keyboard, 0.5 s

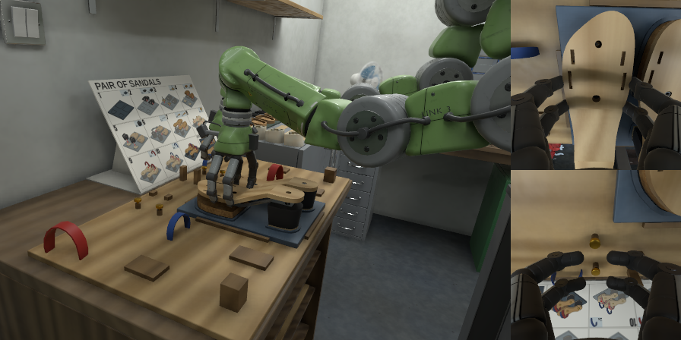R -88 306 930, -21 97 10, -41 0 -91, 25, tips 19 -21 131, 18 21 131, -18 21 131, -18 -21 130. L -28 295 695, 0 100 0, 42 0 91, 78, tips 19 48 147, 18 -46 146, -18 -43 146, -18 44 145. Base. Camera 365, 2 33 94, 100 -7 0

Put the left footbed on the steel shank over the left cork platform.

R> f18 w1 L> f6 s1 q1 x15
